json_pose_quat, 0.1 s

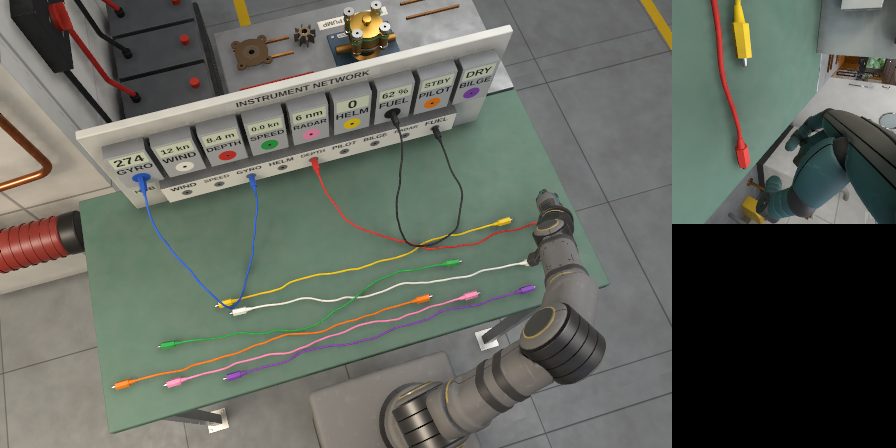R 381 -448 58, -6 -70 -71, 99 4 -12, 21, tips 14 16 90, 14 63 92, 5 37 62. Base. Camera 71 149 1181, 35 -10 -93, -29 -96 -1
{"arm": {"position": [0.381, -0.448, 0.058], "rotation": [0.234, 0.623, 0.683, -0.302], "gripper": 0.021, "thumb": [0.014, 0.016, 0.090], "index": [0.014, 0.063, 0.092], "middle": [0.005, 0.037, 0.062]}, "base": [0.000, 0.000, 0.000]}

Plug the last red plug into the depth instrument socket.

{"arm": {"position": [0.380, -0.456, 0.033], "rotation": [0.236, 0.640, 0.661, -0.315], "index": [0.013, 0.063, 0.091], "middle": [0.005, 0.037, 0.061]}}
